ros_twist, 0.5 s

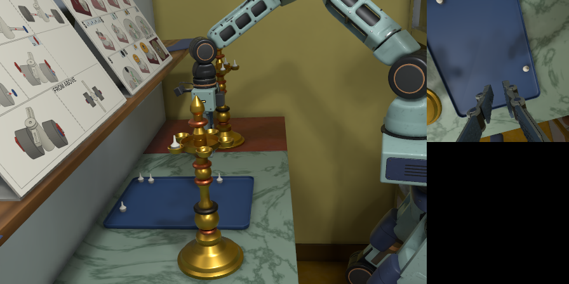R 563 80 158, 1 1 -100, 18 -98 -1, 22. Base. Camera 110 1185 630, 34 -87 -36, -94 -34 -7

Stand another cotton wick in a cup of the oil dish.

twist: {linear: {x: 0.025, y: -0.153, z: -0.124}, angular: {x: -0.01, y: 0.01, z: -0.10}}
gripper: {position: 0.025}
cmd_vel: {linear: {x: 0.000, y: 0.000}, angular: {z: 0.000}}
